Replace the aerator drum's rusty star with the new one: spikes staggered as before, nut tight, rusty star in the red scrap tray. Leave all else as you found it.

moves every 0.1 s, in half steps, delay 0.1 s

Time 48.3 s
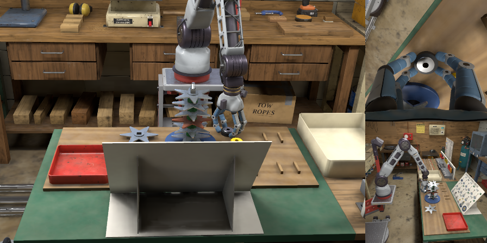C528 R548700621500600500575500434038t519473646i518527646m482527646r482473646e534560672

Rt500493500i500507500m500508500r500493500
Rt500492500i500507500m500508500r500492500
Rt500495500r500494500
Rm500502500
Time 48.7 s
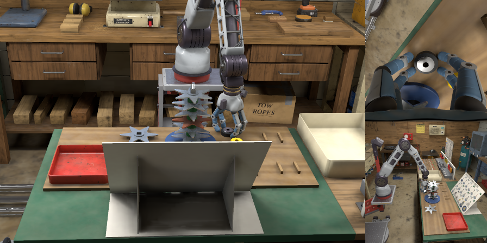C528 R548700621500600500575500434051t519466646i518533646m482534646r482467646e534560672

hold
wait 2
R499480498t500497500i500504500m500504500r500496500
R496458498497502502500t500493500i500507500m500507500r500493500
R489426495492504506500t500490500i500510500m500510500r500490500
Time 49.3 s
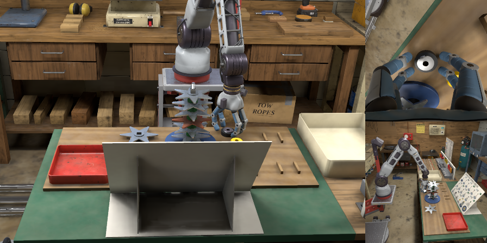C528 R547696621499600499575500434059t519462646i518537646m482538646r482463646e533558675

R482406491489506509500t500491500i500510500m500509500r500490500
R475392488487508513500
R473392485486508514500
R473390485484508516500m500502500
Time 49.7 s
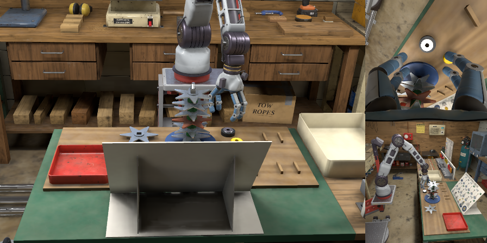C528 R543678618492599492572500430076t519454646i518546646m482546646r482454646e530551686

R473390485485510517500
R471392486483510518500
R465398480483510521500
R448420472476516533500
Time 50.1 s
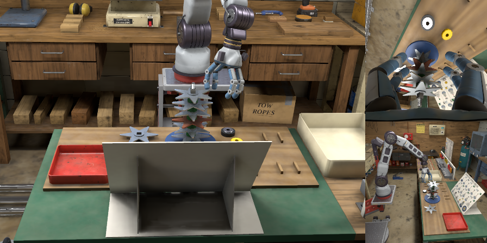C528 R537656615480596481567499426077t519453646i518547646m482547646r482453646e527545701

R430446460470520542500
R417472452473518535500
R413490445481512525500
R423508450490506514500
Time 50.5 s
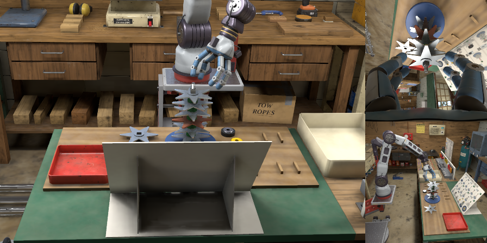C528 R521645606455584469557500418077t519453646i518547646m482547646r482453646e526543704

R444518463
R467518479
R486516490
R496510498
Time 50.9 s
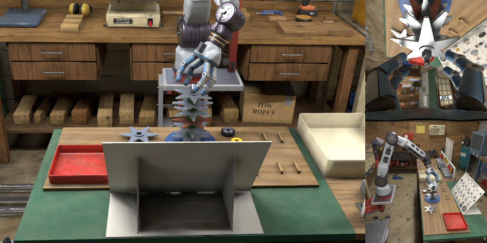C528 R511647599452581467556500417077t519453646i518547646m482547646r482453646e524545698

R499506498
hold
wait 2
R499510498t500502500i500497500m500498500r500503500
R498520497t500501500i500499500m500499500r500501500
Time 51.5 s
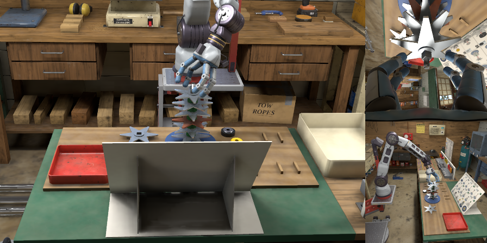C528 R511648599451581467556500417077t519453646i518547646m482547646r482453646e524546697

R498522497t500505500i500492500m500493500r500507500
R499514498500502500500t500501500i500498500m500498500r500502500
R499508498t500501500i500498500m500498500r500502500
Rt500507500i500491500m500491500r500510500
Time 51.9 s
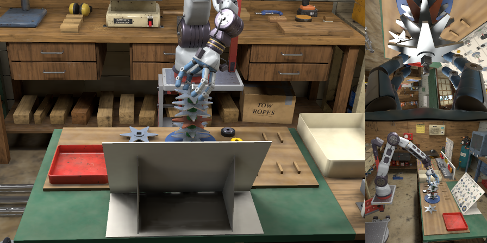C528 R510652598451581467556500417069t519457646i518542646m482543646r482457646e525547695

Rt500502500i500499500m500499500r500501500
Ri500499500m500499500r500501500
Rm500499500r500501500
Rt500503500i500496500m500495500r500505500
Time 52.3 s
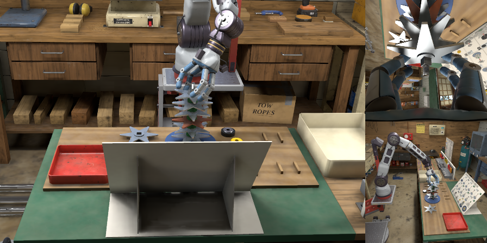C528 R510652598451581467556500417066t519458646i518541646m482540646r482460646e525547694

Rt500509500i500487499m500487499r500513499
Rt500514498i500480497m500481497r500519497
Rt500515498i500478496m500482496r500518496
Rt500518497i500475495m500484496r500516496
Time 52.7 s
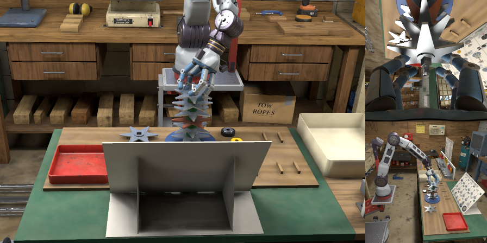C528 R510652598451581467556500417061t519461646i518538646m482526645r482475645e525547694

Rt500518497r500509498
Rm500495499
Rm500499500r500501500
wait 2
R500492500
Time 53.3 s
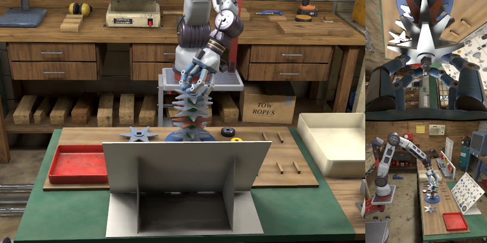C528 R510652598451581467556500417060t519462646i518538646m482514642r482486642e525547694

R500484500
R500474500
R502470499
R502460499
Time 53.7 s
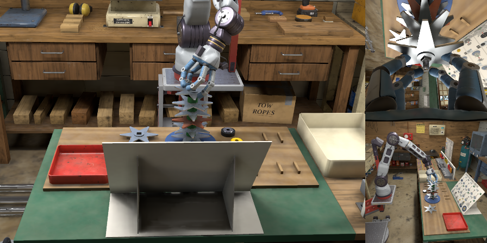C528 R510649598451581467556500417059t519462647i518538646m482514642r482486642e525546695

R501452497
R502440492500502500500
R501436483500506500500
R505454458500514500500
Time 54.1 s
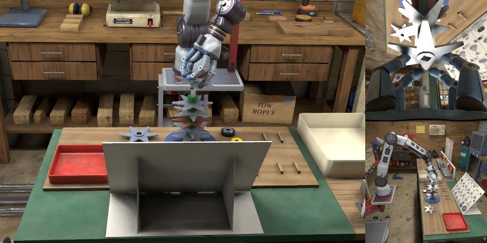C528 R510638597451581468555500416059t519462647i518538646m482514642r482486642e524545699

R508484432501524502500
R513512407501532502500
R514524399500536500500
R513550405500534500500
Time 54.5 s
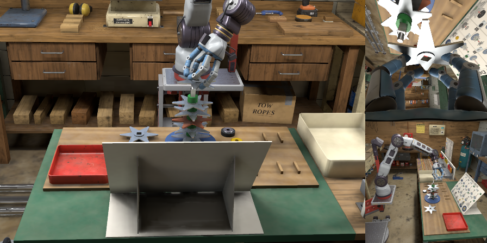C528 R512636583446581478539501408059t519462647i518538646m482514642r482486642e527550687

R509572420500530500500
R508588432498524501500
R506594441498520501500
R504600456498514501500
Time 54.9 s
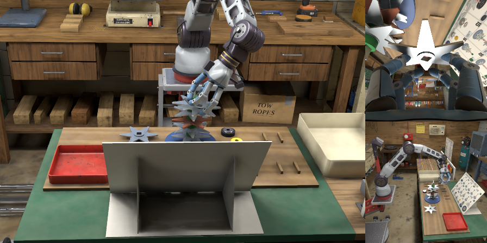C528 R514651567442581490519501402059t519462647i518538646m482514642r482486642e532567663

R503606469499510498500
R503606479499508498500
R502608482500508500500
R502602482500506500500
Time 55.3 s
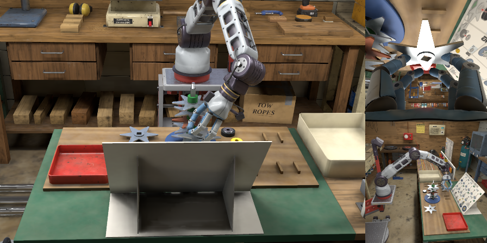C528 R515673561442581494511501401059t519462647i518538646m482514642r482486642e534582650

R503592483500506500500
R501570487
R502550492
R501528497
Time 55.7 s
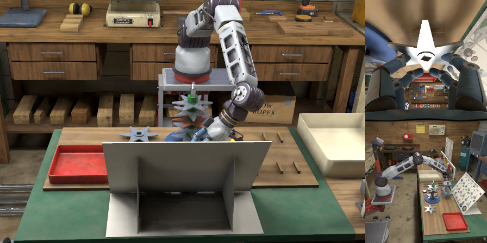C528 R515691558441581497507501400059t519462647i518538646m482514642r482486642e535595642

R502516499499500498500
R500506500
hold
hold
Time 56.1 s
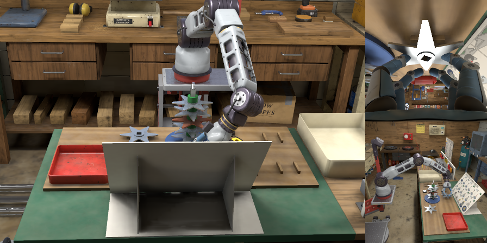C528 R515694557442581496507501400059t519462647i518538646m482514642r482486642e536598641

hold
R502506499
R502514499501500497500
R502516499
R500510500
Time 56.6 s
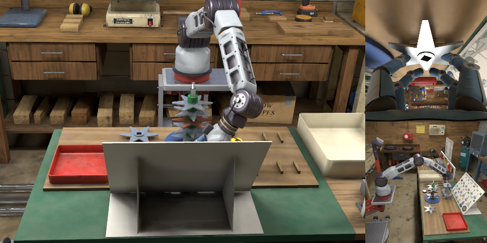C528 R515696557442582497507501400059t519462647i518538646m482514642r482486642e536599640

R501504502499500498500
R500502500t500513498i500481497
Rt500504499i500493499
R500502500t500499500i500501500
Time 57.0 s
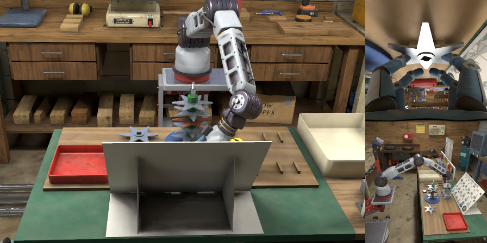C528 R515697557443582496507500400060t519462647i518538647m482514642r482486642e535599640

Rm500501500r500499500
Rm500502500r500498500
Rt500499500i500501500
Rt500497500i500502500m500504500r500496500
Rt500493500i500506500m500511502r500489502
Rt500491500i500509500m500519504r500481504
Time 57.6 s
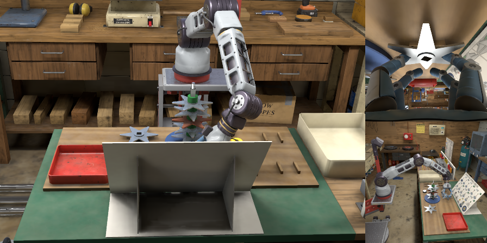C528 R515697557443582496507500400066t519459647i518541647m482516642r482484642e535599640

Rt500495500i500506500m500521504r500478504
Rt500499500i500502500m500517502r500482502
Rt500503500i500498500m500511501r500489501
Ri500497500
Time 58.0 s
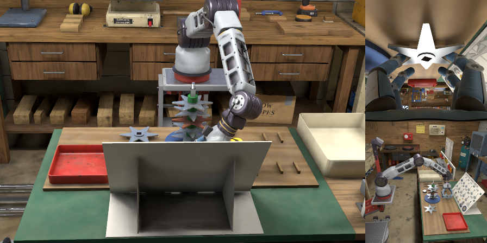C528 R515697557443582496507500400080t519452647i518548647m482537646r482463646e535599640

Rt500503500i500497500
Rt500503500i500497500
Ri500497500
hold
R500496500t500498500i500501500m500503500r500497500
R500480500t500496500i500503500m500505500r500495500
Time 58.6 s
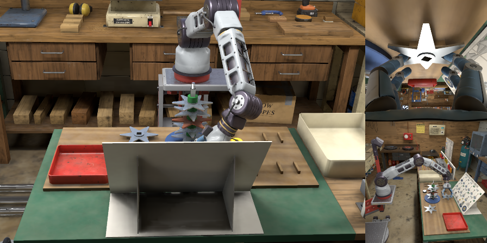C528 R515697557443582496507500400071t519457647i518544647m482542647r482458647e535599640

R499458503m500504500
R500428507
R499404513r500499500
R498390518i500501500
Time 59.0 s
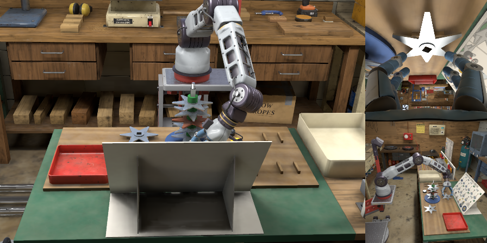C528 R515689558443582496507500400077t519453647i518546647m482546647r482453647e535594642

R496390522
R495390525
R496390529
R496396541501500502500
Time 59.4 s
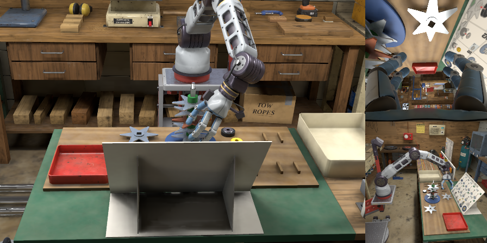C528 R515666562443582496507500400077t519453647i518547647m482547647r482453647e533581651

R493402555
R490410564
R490416572
R490434582501502502500
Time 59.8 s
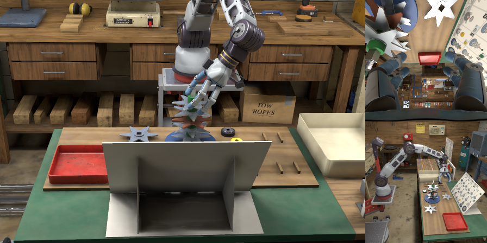C528 R513646573443582496508500400078t519453647i518547647m482547647r482453647e531567664

R487454593499502503500
R487488593
R491520583
R495562557
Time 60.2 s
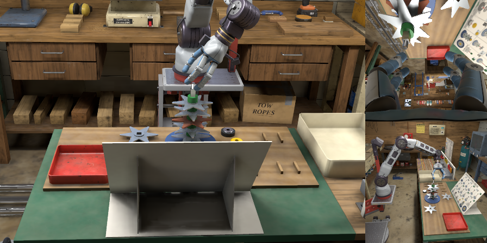C528 R511636591442581495507499400078t519453647i518547647m482547647r482453647e528554681

R496586534
R498584516
R499560510
R501536504
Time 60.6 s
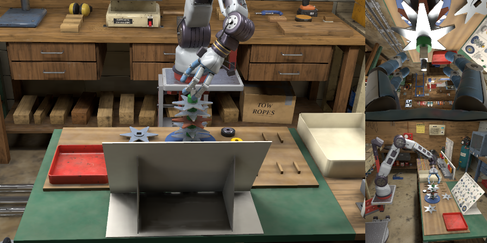C528 R510651599441581496507500400078t519453647i518547647m482547647r482453647e528553682

R498520501
R500510500
hold
hold
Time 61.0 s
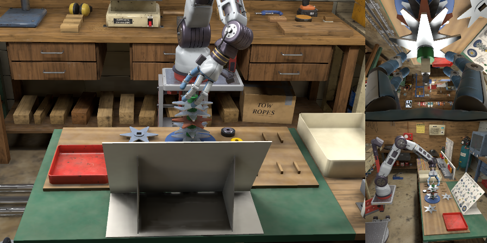C528 R509656600441581496507500400078t519453647i518547647m482547647r482453647e529554680

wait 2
R500510500t500504500i500497500m500497500r500503500
R501520502t500502500i500498500m500498500r500502500
R501520502t500506500i500491500m500491500r500509500
R501512502t500501500i500498500m500498500r500502500
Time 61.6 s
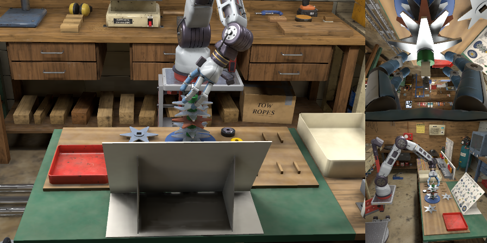C528 R510658600442581496507500400074t519455647i518545647m482545647r482455647e529555679

R500506500t500503500i500496500m500496500r500504500
R500504500t500501500i500501500m500501500r500499500
hold
Rt500503500i500497500m500497500r500503500
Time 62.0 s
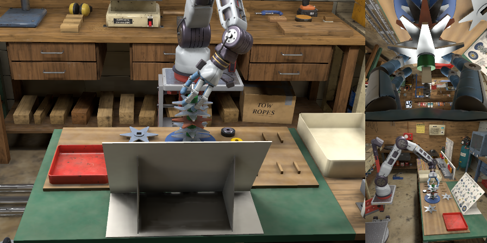C528 R510660600442581496507500400067t519458647i518541647m482541647r482459647e529556678

Rt500505500i500495500m500495500r500505500
hold
Rm500496500r500504500
Rt500508499i500487498m500490498r500510498
Rt500514497i500479496m500483496r500517496
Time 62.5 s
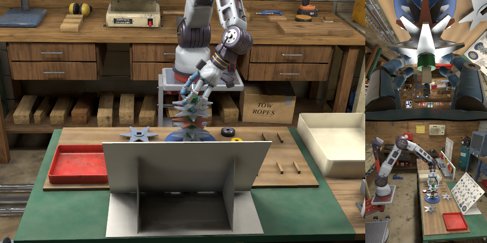C528 R510660600442581496507500400064t519460647i518540647m482537647r482463647e529556678

Rt500514497i500478496m500483496r500517496
Rt500518497i500475495m500485497r500515497
hold
Rm500496499r500504499
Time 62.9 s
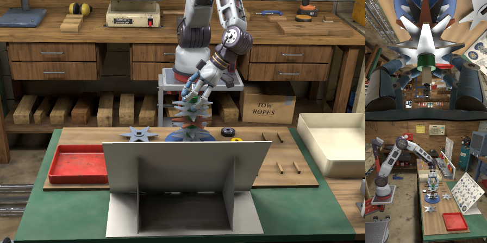C528 R510660600442581496507500400060t519462646i518538646m482519643r482481643e529556678

Rm500499500r500501500
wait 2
R500492500
R500482500
R500474500
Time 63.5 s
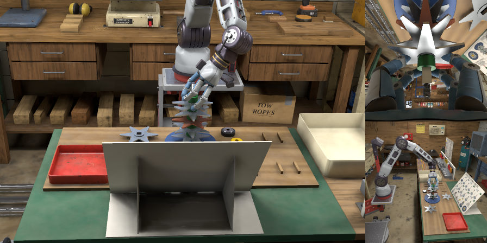C528 R510660600442581496507500400060t519463646i518539646m482515642r482485642e529555678

R502468499
R502458499
R502446499
R500428500
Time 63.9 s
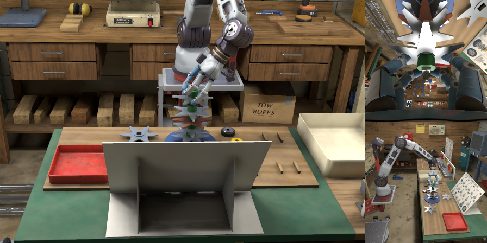C528 R510654600442581496507500400059t519462646i518538646m482515642r482485642e529554681

R503416498
R511422491
R523440480
R543470459
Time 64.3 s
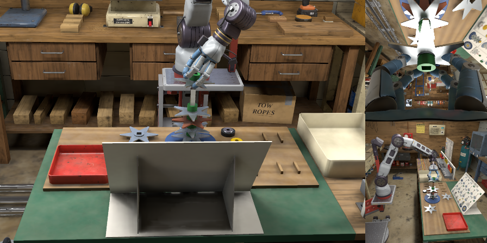C528 R511637599442581496507500400059t519463647i518538646m482515642r482485642e528551686

R563498443
R575526433
R575540436
R565564442
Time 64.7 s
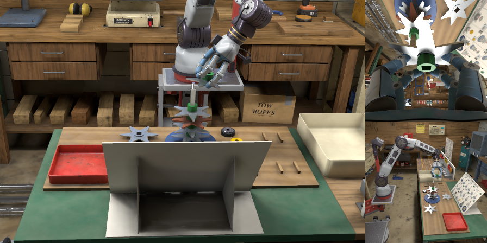C528 R522636589442581496507500400059t519463647i518538646m482515642r482485642e533557678

R554584452
R547594459
R547594459
R547594459
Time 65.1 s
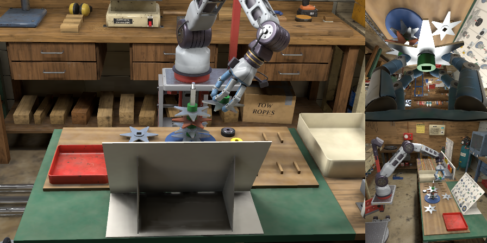C528 R535655577441581496506500400059t519463647i518538646m482515642r482485642e543572661

R547596459
R545594460
R547594459
R545590460
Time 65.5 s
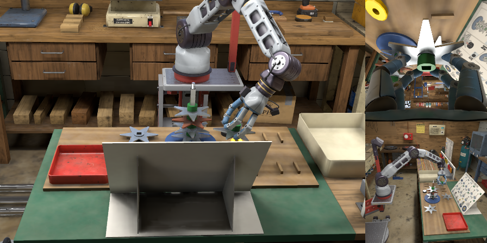C528 R544672570441581496506500400059t519463647i518538646m482515642r482485642e549584653

R542584465
R531566474
R519550482
R511528491
